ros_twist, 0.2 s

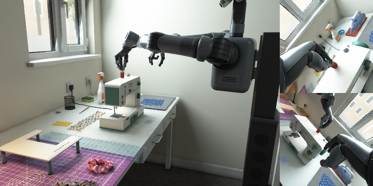R 588 -250 378, 16 8 -98, 86 48 18, 39, tips 17 19 124, 26 74 125, 6 75 125, -13 40 67. L 749 -63 359, 0 2 -100, -96 28 0, 5, tips 17 -36 123, 25 -58 125, 6 -56 125, -14 -42 56. Base. Camera -89 1225 549, 47 -85 -23, -88 -48 1

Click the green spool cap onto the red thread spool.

right_twist: {linear: {x: 0.000, y: 0.000, z: 0.000}, angular: {x: 0.00, y: 0.00, z: 0.00}}
right_gripper: {position: 0.039}
right_thumb: {thumb_x: 0.000, thumb_y: 0.000, thumb_z: 0.000}
right_index: {index_x: 0.000, index_y: 0.000, index_z: 0.000}
right_middle: {middle_x: 0.000, middle_y: 0.000, middle_z: 0.000}
right_ring: {ring_x: 0.000, ring_y: 0.000, ring_z: 0.000}
left_twist: {linear: {x: -0.001, y: -0.001, z: -0.022}, angular: {x: 0.00, y: 0.00, z: 0.00}}
left_gripper: {position: 0.000}
left_thumb: {thumb_x: 0.000, thumb_y: 0.000, thumb_z: 0.000}
left_index: {index_x: 0.000, index_y: 0.000, index_z: 0.000}
left_middle: {middle_x: 0.000, middle_y: 0.000, middle_z: 0.000}
left_ring: {ring_x: 0.000, ring_y: 0.000, ring_z: 0.000}
cmd_vel: {linear: {x: 0.000, y: 0.000}, angular: {z: 0.00}}
